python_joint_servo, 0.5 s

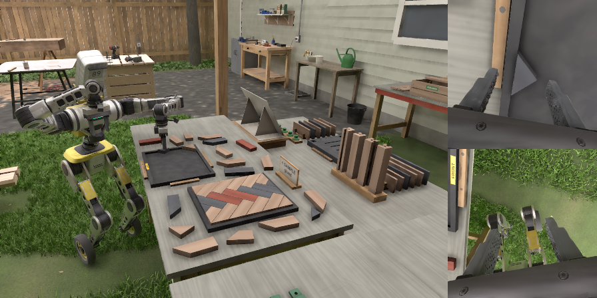R joints 120 35 -83 98 -61 109 -111, 382 -131 237, 0 0 -100, 0 -100 0, 60. L joints 92 55 -83 115 -85 98 120, 393 213 56, 0 0 -100, 85 -52 -1, 65. Torso joints 283. Base. Camera 1727 -748 749, -61 68 -41, 74 67 -1
right.servo_j([2.088, 0.612, -1.455, 1.712, -1.066, 1.899, -1.930])
right.gripper.move(0.060)
left.servo_j([1.612, 0.953, -1.451, 2.012, -1.481, 1.704, 2.090])
left.gripper.move(0.065)
torso.move(0.283)
base.move(0.000, 0.000, 0.000)

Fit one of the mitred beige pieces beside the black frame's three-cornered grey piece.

left.servo_j([1.593, 1.281, -1.382, 2.063, -1.468, 1.755, 1.139])
